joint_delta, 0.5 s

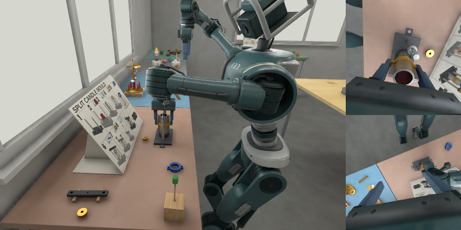R joints 131 46 -89 111 -51 107 -109, 329 -179 392, -1 0 -100, 0 100 0, 110. L joints 96 7 -107 92 96 -74 2, 411 -34 88, 0 1 -100, 99 14 0, 64. Torso joints 427. Base. Camera 216 826 558, 15 -89 -44, -98 -18 2

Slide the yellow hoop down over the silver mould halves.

R498500499496497501496500 L474493486485480516498494 B500500500
